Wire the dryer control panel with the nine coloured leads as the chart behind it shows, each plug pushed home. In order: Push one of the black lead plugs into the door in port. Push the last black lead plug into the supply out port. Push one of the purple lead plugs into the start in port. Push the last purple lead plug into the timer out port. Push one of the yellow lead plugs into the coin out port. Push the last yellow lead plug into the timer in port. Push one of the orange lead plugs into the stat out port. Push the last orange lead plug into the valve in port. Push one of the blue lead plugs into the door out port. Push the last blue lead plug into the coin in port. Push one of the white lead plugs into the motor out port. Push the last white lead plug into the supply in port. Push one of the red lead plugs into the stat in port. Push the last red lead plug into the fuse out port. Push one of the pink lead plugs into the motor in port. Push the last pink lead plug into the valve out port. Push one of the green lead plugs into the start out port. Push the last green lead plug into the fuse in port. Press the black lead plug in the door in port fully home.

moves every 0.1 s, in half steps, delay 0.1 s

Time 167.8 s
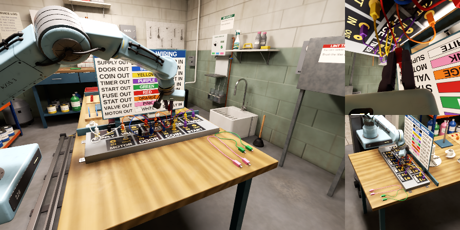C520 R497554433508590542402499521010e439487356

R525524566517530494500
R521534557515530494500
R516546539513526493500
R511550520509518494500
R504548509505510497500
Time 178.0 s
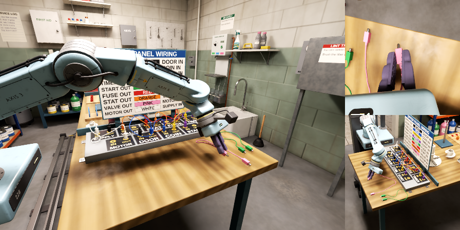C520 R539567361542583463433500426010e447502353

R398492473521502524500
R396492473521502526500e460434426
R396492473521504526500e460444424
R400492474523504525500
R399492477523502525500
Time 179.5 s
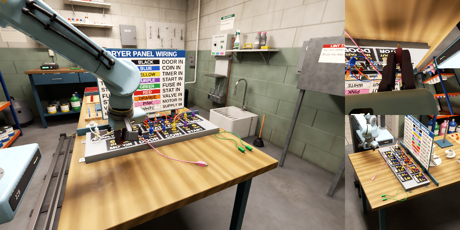C520 R459558364479596520430499428010e416467311

R446490595522502521500
R452500593520502520500
R456512586519502518500
R464526567517502516500
R473544548514500515500
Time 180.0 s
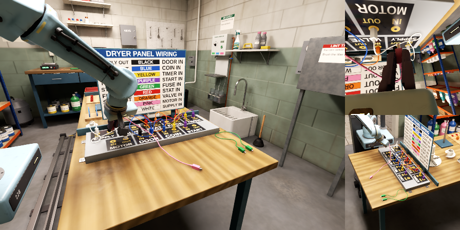C520 R445559388462585537429500429010e422472313

R487550528508500508500
R495548512
R498532501
hold
R500502500
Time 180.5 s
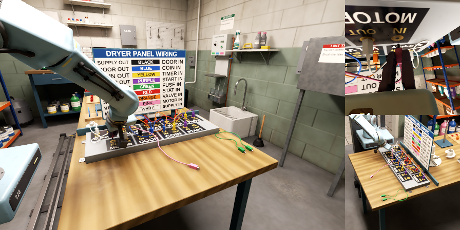C520 R442570393458581541429499429010e431482314

hold
R500500500501500502500
R500504500
R501510502502500501500
R501512502
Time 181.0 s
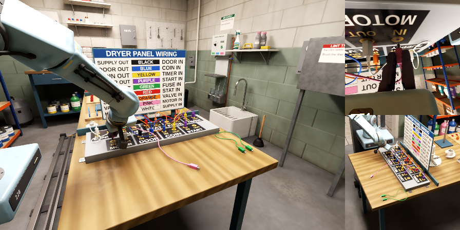C520 R442570393457580542429499429010e432482314

R500512500
R500516500
R500520500
R500526500
R500532500
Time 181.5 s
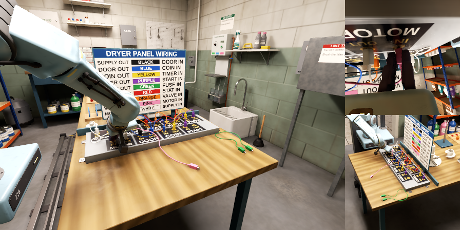C520 R442574393457580543429500429010e434485313

R500528500
hold
R500520500
R500504500
R500498500
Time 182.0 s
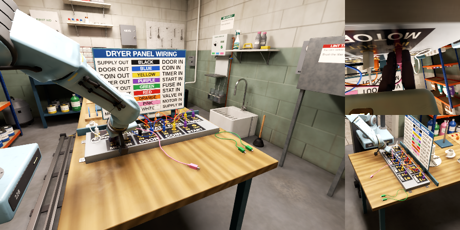C520 R442575393457579543429500429010e434487313

hold
hold
hold
R502498499500500500510
hold
hold
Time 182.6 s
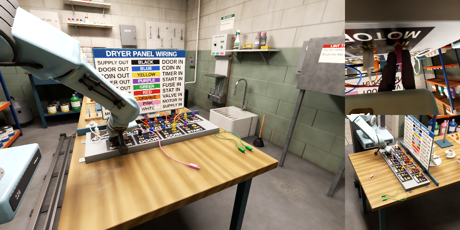C520 R442575393457580542429499429010e434486314

hold
hold
R505486495
R512468482
R520450472495500495500
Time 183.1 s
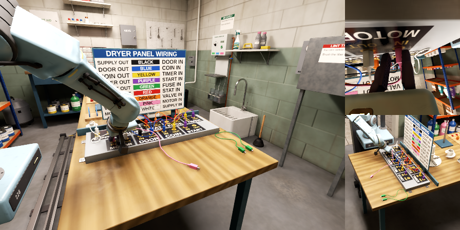C520 R442573393457580542429499429020e433485313

R525440469489498488500
R526432473483496482500
R526432479477494477500
R529434484475492474500
R533438485475492474500
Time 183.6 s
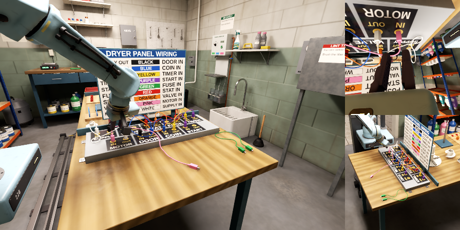C520 R449557385467589531431500428020e421469316

R543450483474494472500
R555468482476494471500
R565486479476492471500
R569504478476492471500
R565514479476494471500
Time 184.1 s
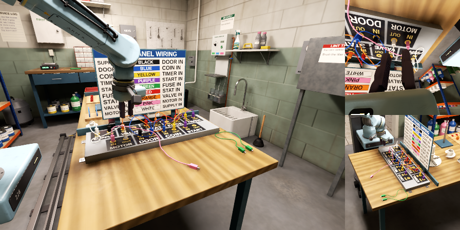C520 R462545380492599507436500423020e412459328

R563520480478494471500
R563522480477492469500
R563524481478492471500
R563526481478494471500
R563528480479494468500
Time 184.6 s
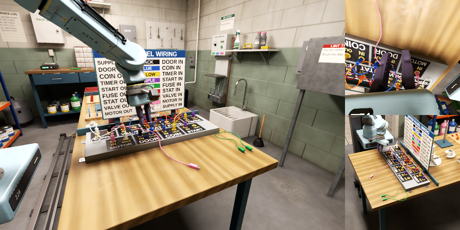C520 R479550374519597485441500419020e416460337

R561528482479492468500e522518529
R560530482479492468500e525522531
R561534482479492468500e527524534
R560536482479492468500e530528536
R559540481481494468500
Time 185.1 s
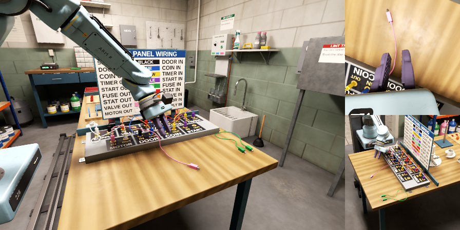C520 R497557369547583469446500416020e422465346

R557546481482494470500
R548550486484494471500
R538556488485492473500
R527554491489494480500
R516550492493498487500
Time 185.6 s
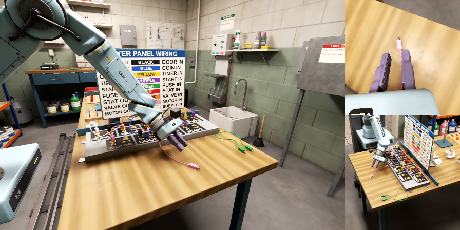C520 R511568365570560461451500413020e431476355

R507534496
R502514499499498498500
hold
hold
R500504500
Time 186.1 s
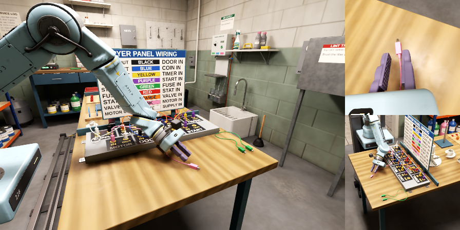C520 R514575364574555460452500412020e435482358

R511516495500502500500
R523528492
R525530492e521532493
R518522491
R511512495
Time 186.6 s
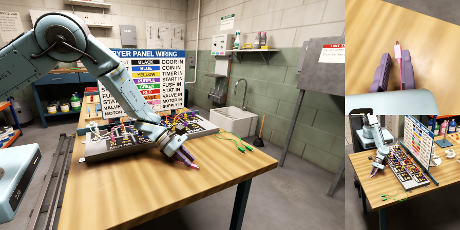C520 R517580362573555459451500413020e439487357

R504504499
hold
hold
R500500500500502500479
hold
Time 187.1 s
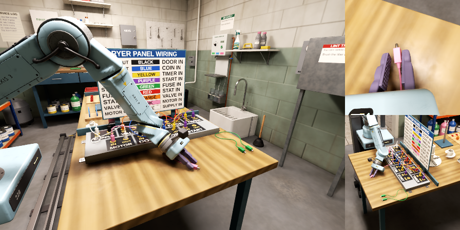C520 R519582361573555459451500413020e440489357

R500500500500500500500
hold
hold
hold
R500498500501500502500
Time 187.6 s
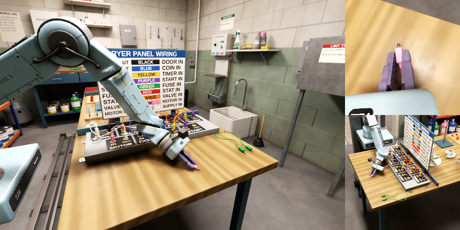C520 R519582361573555459451500413010e440489357

R500490500504500507500
R498478501508500514500
R496466501512500522500
R497462503515500527500
R499474502511500518500
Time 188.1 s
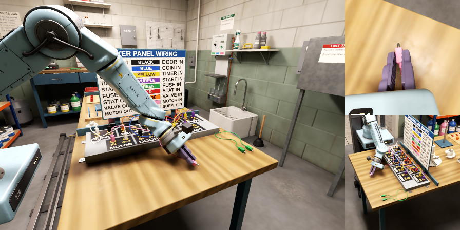C520 R518576362565566463451499413010e437485353

hold
R501500502
hold
R499496502502500501500
R490480511507502511500
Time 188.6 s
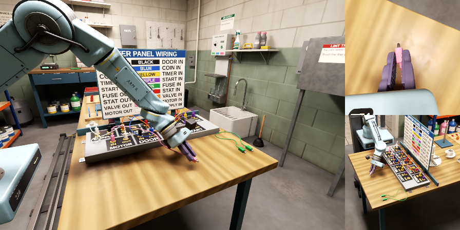C520 R518574362561571465451500413010e436482350

R480462518511502520500
R466458529515504525500
R457464540516504531500
R452470547519504532500e492488477
R450474548519506532500e496494478
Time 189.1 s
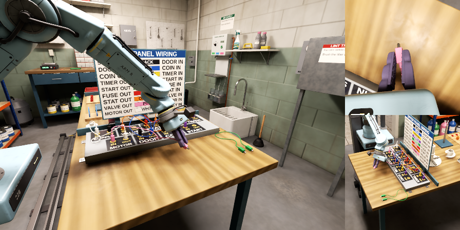C520 R510565370544586474449500414010e432476346

R450478548518508530500
R450480548520510530500
R449480548520512530500
R449482548520512530500
R447486551520512530500
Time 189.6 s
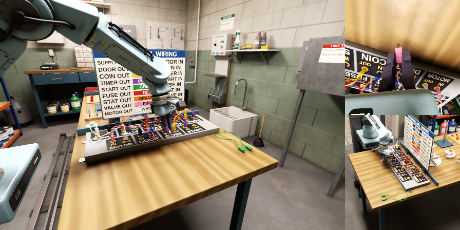C520 R496559384516598489442501419010e431475342

R449486550522514527500
R448488553522516527500
R446488553521516526500
R446490555521518524500e507508486
R446492555523520523500
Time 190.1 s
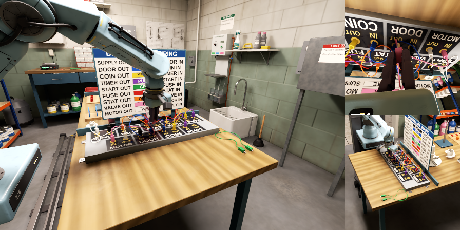C520 R481555398491599509431501428010e431476341

R445496558524522521500
R443498560523522519500
R441500561521524517500
R443506560521524515500
R445516560520524513500
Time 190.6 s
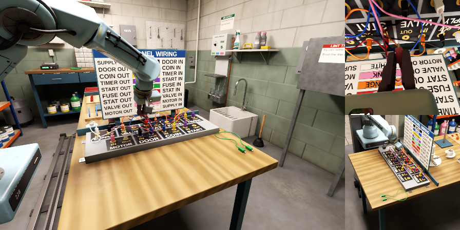C520 R466554415478592533417500444010e433477337

R450528554520524511500
R463542541517522508500
R476550527514518505500
R489550513507512504500
R495542505502504501500
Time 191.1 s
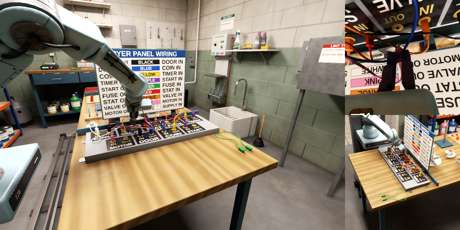C520 R455565426479583551408501461010e436481337

R498526501
hold
hold
hold
R503488505
R507476513
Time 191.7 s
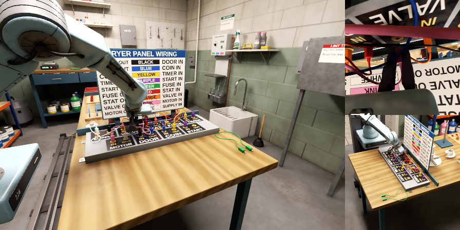C520 R455569426479583552408501462010e438484337

R508474516
R508480516
R508496516
R506514515
R504526507
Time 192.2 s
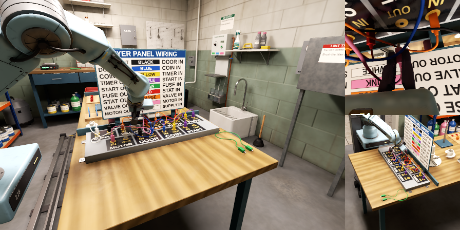C520 R457564430479583552408501462010e437483340

R500528500
R496524493
R492516486
R491508480
R490502478
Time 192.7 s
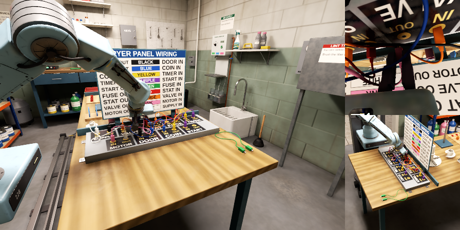C520 R457571430479583552408501462010e439486340

R494500485
hold
hold
hold
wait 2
R499504498
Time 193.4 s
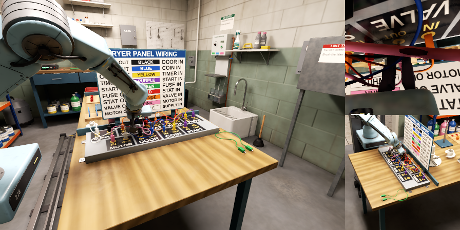C520 R455571427479583552408501462010e439485338

R498510499
R500516500
R500522500
R500530500501500502500
R500534500
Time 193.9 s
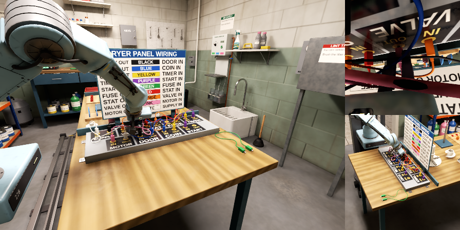C520 R455573427479583552408501462010e439487338

R502528499
R500526500
R500514500
R500500500
R500498500
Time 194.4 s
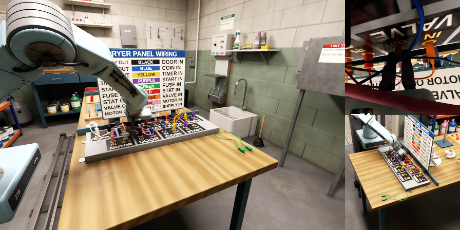C520 R455574427479582553408501462010e440488337

hold
hold
R502498499500500500529
hold
hold
R502498499
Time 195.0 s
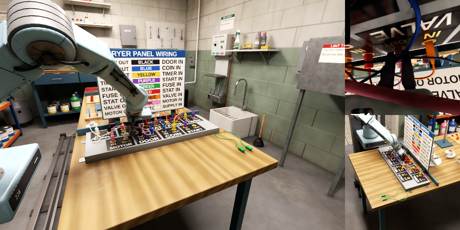C520 R455574427478583552408500462017e440487338

hold
hold
R502488493
R504470483
R507450469495500497500
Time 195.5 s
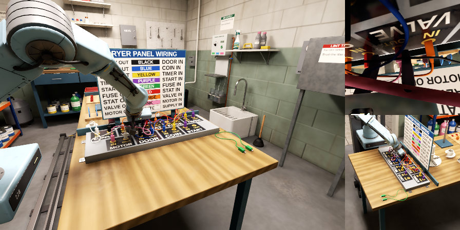C520 R455573426478583552408500462039e439487337

R511438464486498493500
R514428465477496490500
R520426474472496489500
R530430480470494487500
R544440480467494486500
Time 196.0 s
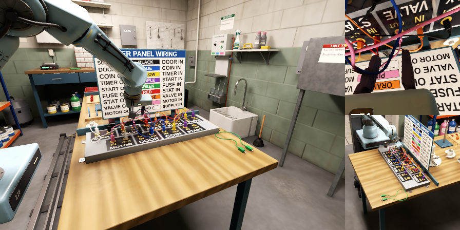C520 R458556418484591538408500460039e428472338

R559456479467494484500
R570474476467492484500
R577488472467490484500
R578500474467488484500
R578506474468486481500
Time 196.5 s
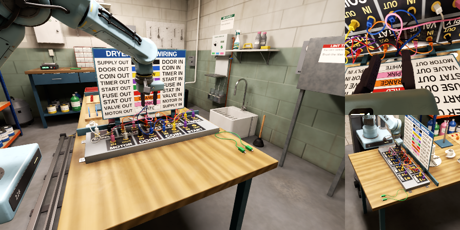C520 R475545411496600508411500454039e424468351

R578510474470486481500
R578512474470486481500
R578514476470484481500
R578514476472482480500
R578514474474482480500
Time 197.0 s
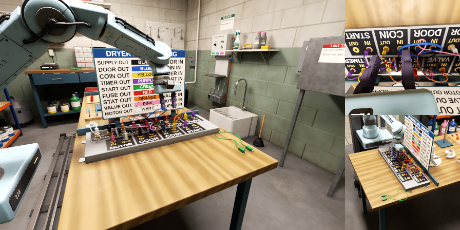C520 R496547404514597481418500443039e429476363

R578516476476480479500
R579518477476478477500e521538517
R577518478477478477500
R577520478480478478500
R579522479482476478500
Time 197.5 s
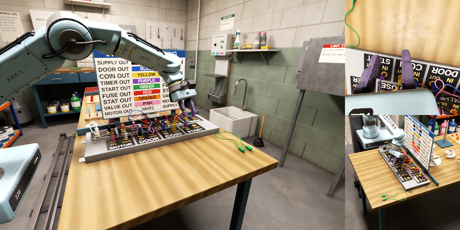C520 R517550397537586464430500429039e435486369

R579522479484474479500
R579522479486474479500
R579524479488474478500
R582526481488472478500
R584528480491470480500
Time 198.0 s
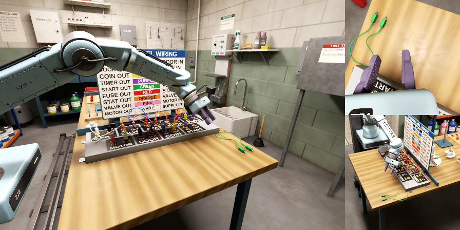C520 R539556391561570463448500415039e441497370

R578534482493470481500
R574542483495470481500
R563548490495474483500
R549554491496476486500e522560482
R534554495499480490500e518552483
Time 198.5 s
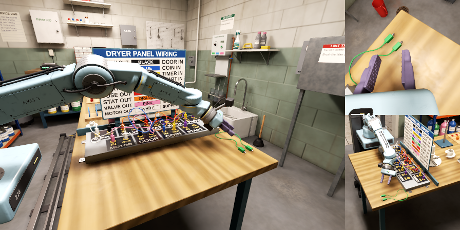C520 R560565386580555476472500404039e448512367

R520548497500488494500e512542491
R510536499
R504518499499498498500
hold
hold
